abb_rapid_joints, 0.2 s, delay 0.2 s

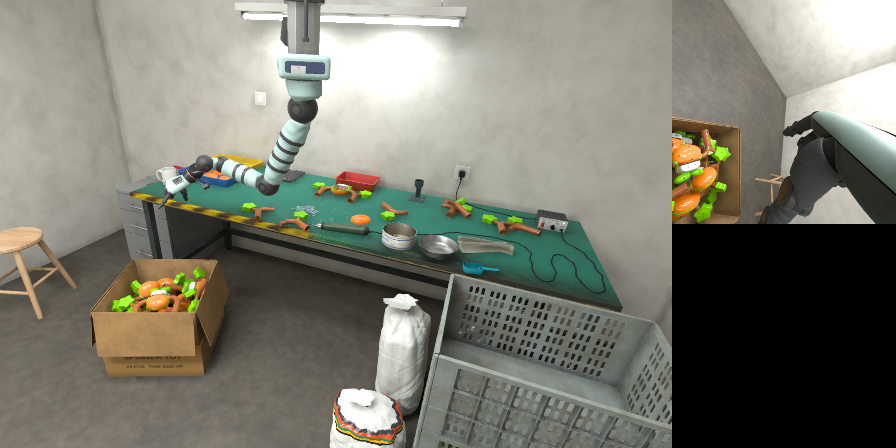R joints -57 20 90 -57 -53 -19, 176 570 871, 34 37 -86, -64 77 8, 81, tips 14 -20 120, 26 109 123, 5 43 74, -11 40 66, -27 38 59. Torso joints 279. Base. Camera -1453 116 1544, 88 -16 -44, -16 -99 5
MoveAbsJ [-57.3,20.3,89.8,-57.0,-53.3,-18.7], vmax, fine, tool0;
g_MoveTo 81.2;
Set_thumb [14.5,-19.8,120.1];
Set_index [26.3,109.3,122.8];
Set_middle [5.0,43.4,74.5];
Set_ring [-11.3,39.7,65.6];
Set_little [-27.1,37.7,59.2];
Set_torso [278.5];
Set_base [0.0,0.0,0.0];

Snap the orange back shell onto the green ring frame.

MoveAbsJ [-57.3,20.2,89.9,-57.1,-53.4,-18.6], vmax, fine, tool0;
g_MoveTo 81.3;
Set_thumb [14.6,-19.9,120.0];
Set_index [27.1,113.2,120.8];
Set_middle [5.0,43.7,75.1];
Set_ring [-11.3,39.7,65.7];
Set_little [-27.3,37.6,59.3];
Set_base [-22.9,-50.4,-3.6];
